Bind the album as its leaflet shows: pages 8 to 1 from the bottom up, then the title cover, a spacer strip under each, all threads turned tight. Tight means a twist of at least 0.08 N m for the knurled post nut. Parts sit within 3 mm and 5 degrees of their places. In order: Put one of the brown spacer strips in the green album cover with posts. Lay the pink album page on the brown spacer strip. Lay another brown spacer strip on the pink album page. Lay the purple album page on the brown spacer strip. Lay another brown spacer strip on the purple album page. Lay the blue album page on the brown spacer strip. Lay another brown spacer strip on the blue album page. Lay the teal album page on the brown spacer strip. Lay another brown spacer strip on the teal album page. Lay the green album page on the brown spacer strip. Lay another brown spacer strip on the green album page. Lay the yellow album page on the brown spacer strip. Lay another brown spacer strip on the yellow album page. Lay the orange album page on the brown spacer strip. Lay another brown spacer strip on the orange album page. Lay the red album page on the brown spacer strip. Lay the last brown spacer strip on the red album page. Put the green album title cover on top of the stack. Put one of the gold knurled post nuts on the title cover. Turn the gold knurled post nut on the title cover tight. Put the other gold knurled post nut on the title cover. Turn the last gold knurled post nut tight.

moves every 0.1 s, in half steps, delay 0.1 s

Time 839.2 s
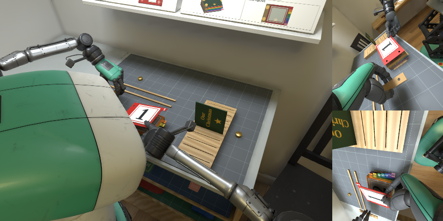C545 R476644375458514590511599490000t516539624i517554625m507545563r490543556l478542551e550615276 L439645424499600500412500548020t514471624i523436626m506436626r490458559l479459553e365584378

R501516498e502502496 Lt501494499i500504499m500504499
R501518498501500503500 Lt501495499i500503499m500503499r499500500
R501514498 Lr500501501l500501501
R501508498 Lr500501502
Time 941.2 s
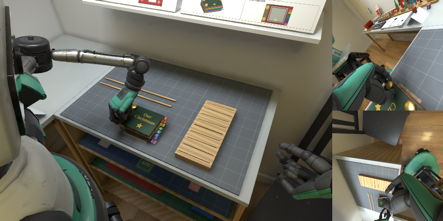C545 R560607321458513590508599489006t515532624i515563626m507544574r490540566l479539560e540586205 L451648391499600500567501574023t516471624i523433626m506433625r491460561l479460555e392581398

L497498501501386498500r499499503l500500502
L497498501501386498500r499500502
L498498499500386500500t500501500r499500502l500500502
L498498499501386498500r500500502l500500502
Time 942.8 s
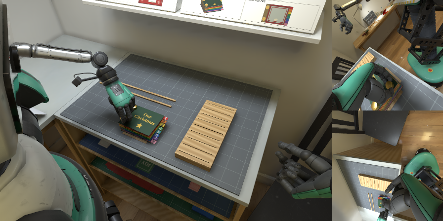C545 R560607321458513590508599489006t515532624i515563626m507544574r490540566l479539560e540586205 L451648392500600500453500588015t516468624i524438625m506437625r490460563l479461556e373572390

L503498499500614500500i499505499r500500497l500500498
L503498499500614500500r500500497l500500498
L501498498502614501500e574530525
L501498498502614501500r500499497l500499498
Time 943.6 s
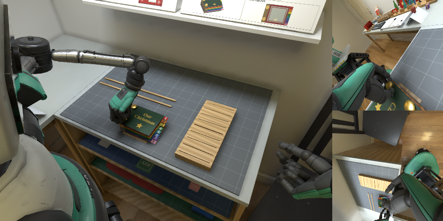C545 R560607321458513590508599489006t515532624i515563626m507544574r490540566l479539560e540586205 L451648391499600499587501549016t516469624i524438625m506437625r490459558l479460553e396583398

L500500500500466500500t500502500i500498500m500498500
L499500502502424501500t500502500i500498500m500497500
L499500502502398501500t500503500i500497500
L497500501500388500500t500502500
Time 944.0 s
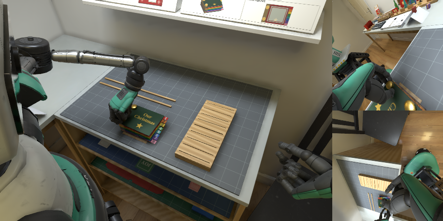C545 R560607321458513590508599489006t515532624i515563626m507544574r490540566l479539560e540586205 L451648392499600500568501574021t516471624i524435626m506434625r490460559l479460554e391582397

L497500501500386500500i500498500m500499500r500500501l500500501
L498498499500386500500t499501500m500499500r500500502l500501502
L498498499501388498500t499502500i500499500m500499500r500501503l500501504
L497498501501388498500m500499500r500501503l500501504
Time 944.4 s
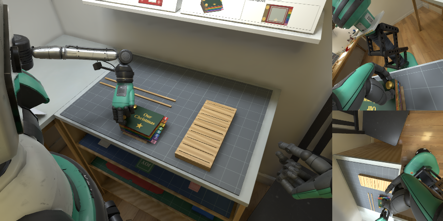C545 R560607321458513590508599489006t515532624i515563626m507544574r490540566l479539560e540586205 L451648392499600500491500600025t516473624i524433626m506433625r490460561l478461555e377575392

L497498501501386498500r500500502e424446453
L498500499501386498500r500500502
L499500497501390498500t499498500i500503500m500502500r500499503l501500502e436454445
L499498497501410498500t499496500i500505500m500505500
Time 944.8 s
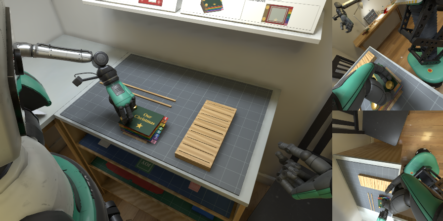C545 R560607321458513590507599489006t515532624i515563626m507544574r490540566l479539560e540587205 L451649392499600500427499569027t516474624i524432625m506432625r490460564l478461558e366566385

L499498497501438498500i500505500
L499502497500488500500t500496500
L502498501501534498500l500500499
L501500503500576500500t501494499i499503499m500503499r499500498l500500498
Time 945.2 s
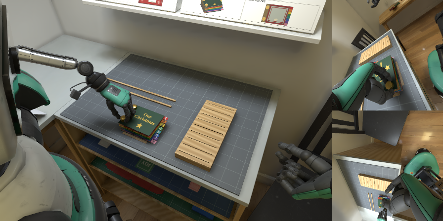C545 R560607320458513590508599489006t515532624i515563626m507544574r490540566l479539560e540586205 L451648391499600500405499532019t515470624i524437626m506436625r491460566l479461560e360561379

L501500503500602500500t501489497i499506498m500505498r500500497l501500497
L502500501498612499500
L503498499498612499500t500489497i499508498m500505498r500500497l501500497
L501498498500614500500t500490497r500500497
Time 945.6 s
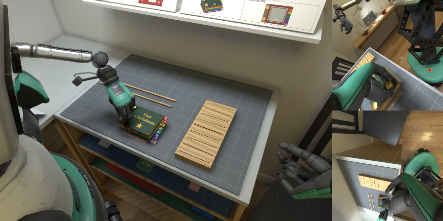C545 R560607321458513590508599489006t515532624i515563626m507544574r490540566l479539560e540586205 L451649392500600500445500583016t516468624i524437625m506438625r490460564l479461557e369569388

L501498498499614502500l500500497
L501498498499614502500t500491497i499506498m500503499r500500497
L503498499502612501500t501492498i499505499l500500498e572528524
L501498498502612501500t500493499m500502500r500499497l500499498
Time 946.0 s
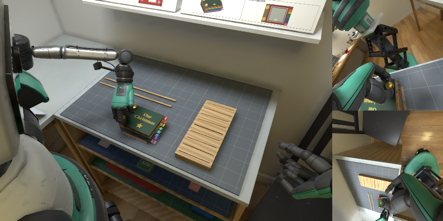C545 R560607321458513590508599489006t515532624i515563626m507544574r490540566l479539560e540586205 L451649391500600499525501597015t515469624i524438625m506439625r491460560l479461554e385579396

L501498498502610501500t500495499i500503499m500501500r500500498
L501500498502592501500t500498499i500501499r500500501l500500501
L503500499502566501500t500500499i500499500m500499500
L500498500502536501500t500501500i500499500
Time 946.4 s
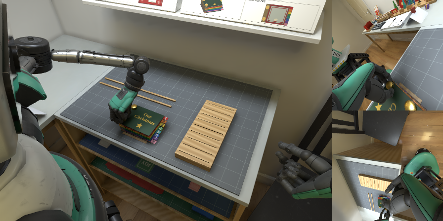C545 R560607321458513590508599489006t515532624i515563626m507544574r490540566l479539560e540586205 L451648391499600499585501553017t515469624i524438626m507438625r491460558l479460553e396583398

L500498500t499502500i500499500m500498499
Lt499503500i500498499m500497499
Lt500503500i500497500m500496500
Lt500502500m500497500
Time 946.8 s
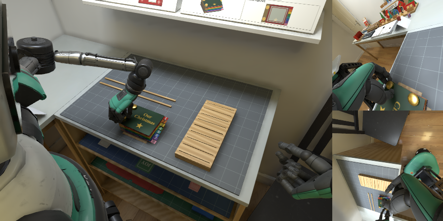C545 R560607321458513590508599489006t515532624i515563626m507544574r490540566l479539560e540586205 L451648391499600499592501539021t515471624i524435625m507436625r491460560l479461554e397583398

L500500500500496500500i500497500m500498500r500500502l500500502
L500500500500478500500t500501500m500498500
L497500501500452500500
L497500501500422500500r500500502l500500502
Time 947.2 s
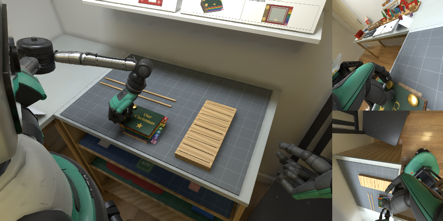C545 R560607321458513590508599489006t515532624i515563626m507544574r490540566l479539560e540586205 L452648391499600500589501545026t515473624i524432625m507433625r491460561l479461556e397583398

L497500501500400500500
L497500501500390500500r499500502
L499498502501386498500r499500502l500500502
L500498500501386498500
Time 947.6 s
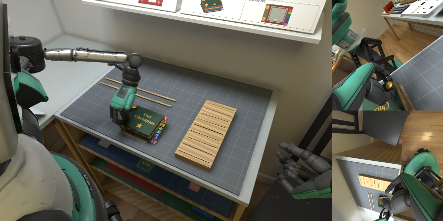C545 R560607321458513590508599489006t515532624i515563626m507544574r490540566l479539560e540586205 L451649392499600500542501591027t515474624i524432625m507432625r490460563l478461557e388581397

L498500499501386498500t500501500r500500502
L497500501501386498500
Re500502500 L498498499501388498500l501500501e424448453
L498498499501388498500
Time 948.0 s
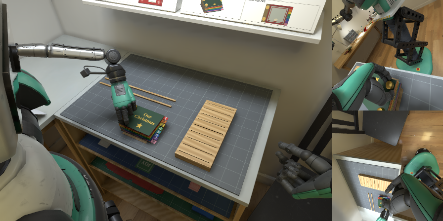C545 R560607321458513590508599489006t515532624i515563626m507544574r490540566l479539560e540586205 L451649392498600500452499588028t515475624i524432625m507432625r490460566l478461559e369569388

L499498497499390497500t500498500i500502500m500502500
L497498497499410497500t500496500i500504500m500504500
L499500497501438498500i500504500
L501500498501488498500t500496500i500504500m500504500
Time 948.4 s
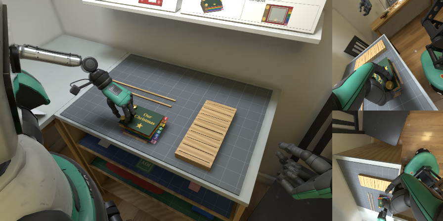C545 R560607321458513590508599489006t515532624i515563626m507544574r490540566l479539560e540586205 L451648391499600499408499540025t515473624i524433625m507433625r490460566l479461560e361561380

L502500501500536500500t500501500i499500500m500499500
L502500501500576500500t501496499i499502499m500501499r500500499l500500499
L502500501500600500500t501492498i499504499m500504499r500500497l500500497
L502500501500612500500t501488497i499506498m499506498l501500497
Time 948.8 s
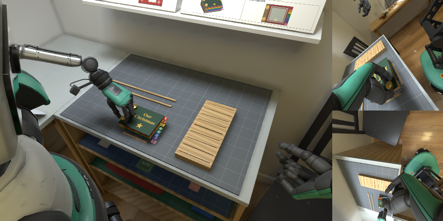C545 R560607321458513590508599489006t515532624i515563626m507544574r490540566l479539560e540586205 L451649391499600500422499562019t515470624i523436625m507436624r490460566l479461559e366566385

L502498501500614500500r500500497
L503498499500614500500i500505499r500500497l501499497
L503498499499614502500
L501498498499614502500t499491497r500500497
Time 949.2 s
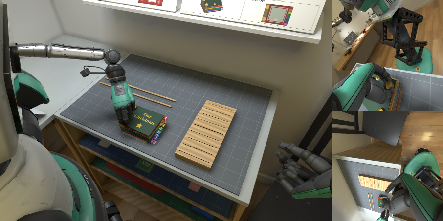C545 R560607321458513590508599489006t515532624i515563626m507544574r490540566l479539560e540586205 L451649392500600500493500600016t516468624i523437625m506437624r490460562l479461556e381577394

L501498498499614502500t499490497i499505499m500505499r500500497l500500498e574528525
L501498498502614501500
L501498498502610501500t499492498i499503499m500503499
L501498498502590501500t500498499i500501499m500501499r500500501l500500501
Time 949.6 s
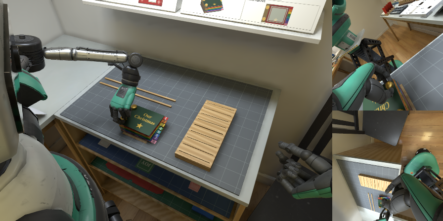C545 R560607321458513590508599489006t515532624i515563626m507544574r490540566l479539560e540586205 L451649392500600499561501579015t516468623i523438625m506438625r490460559l479460553e391581397

L501498498501562503500t500501500i500499500m500499500
L500500500501514503500i500499500m500499500
L500500500500466500500t500502500i500498500m500498500
L499500502501424498500t500502500i500498500m500497500
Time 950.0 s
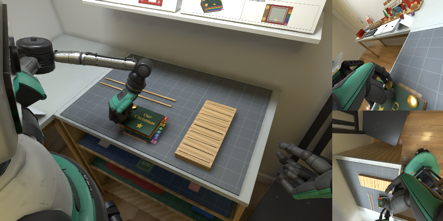C545 R560607321458513590508599489006t515532624i515563626m507544574r490540566l479539560e540586205 L451648391499600499589502546018t516470624i524437625m506437625r490460560l479460554e397583398

L497500501502400501500t500502500i500498500
L497500501500390500500
L497498501500386500500t500501500i500498500r500500501l501500501
L498498499500386500500t499502500m500499500r500500502l500500502
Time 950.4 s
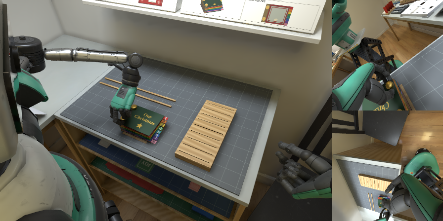C545 R560607321458513590508599489006t515532624i515563626m507544574r490540566l479539560e540586205 L451649392499600500542501591023t516472624i524434625m506434625r490460560l479460554e388581397

L498498499501386498500i500498500l500500503
L497500501501386498500t499502500m501498500r500500502l500500503
L497500501501386498500r500500502e424446453
L498500499500386500500r500500502l500500502
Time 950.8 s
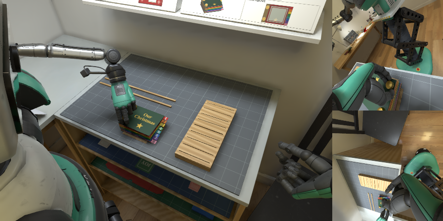C545 R560607321458513590508599489006t515532624i515563626m507544574r490540566l479539560e540586205 L451649392499600500452499588026t515473624i524432625m506432625r490460562l479460557e369569388

L499498497501390498500t500499501i500502501m500502501r500500503l500501502e440452447
L499498497501410498500t500497501i500503501m500504501
L499498497501438498500i500504500m500504500
L499502497500488500500i500502500m500502500
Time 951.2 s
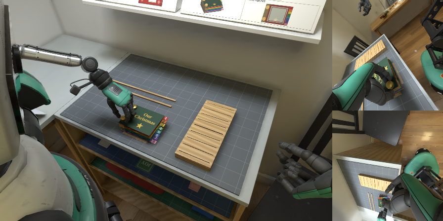C545 R560607321458513590508599489006t515532624i515563626m507544574r490540566l479539560e540586205 L451648392499600500408499540025t515473624i524433626m507433626r490460565l478461559e361562380

L502500501501536498500t500495499i500504499m500503499l501500499
L501500503501576498500t500491497i499506498m500505498r500499498l501499498
L501498503500600500500t501487497i499508498m499507498r500500497l501500497
L502498501500610500500l501500497
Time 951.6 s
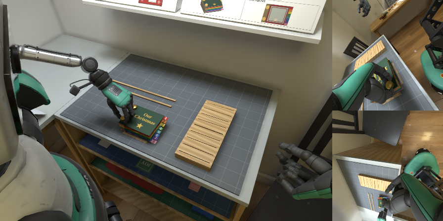C545 R560607321458513590508599489006t515532624i515563626m507544574r490540566l479539560e540586205 L451649391499600500416499555017t516469624i524436625m507437625r490460565l479461559e363564382

L502498501498614499500t501490497i499508498r500500497l500500497
L501498498499614502500t500490497r500500497
L501498498499614502500t500493498i499506499m500503499l500500498
L501498498500614500500t500495498i500505499m501502499r500500497l500499498
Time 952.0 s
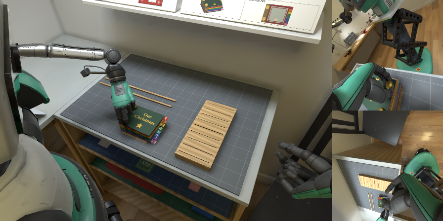C545 R560607321458513590508599489006t515532624i515563626m507544574r490540566l479539560e540586205 L451649392500600499483501599015t516468624i524437625m506439625r491460561l479461555e377574392

L500498500502614501500t499496499i500504499m501501500l500499498e572530524
L500498500502612501500t499497499i500503499m501500500r499499498
L502498501502608501500t500498500r499499500
L501500498502590501500t500499500i500501500r500500501l500500501
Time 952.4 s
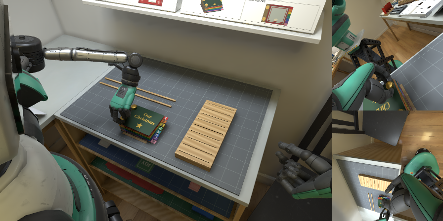C545 R560607321458513590508599489006t515532624i515563626m507544574r490540566l479539560e540586205 L451648392500600499562501579016t515469624i524437626m507438625r490460559l479460553e391581397

L501500498502566501500t501500500i500499500m499500500
L500498500500536500500t500501500i500499500m499499500
Lt500502500i500498500m500498500
L500500500t500503500i500498500m500497500
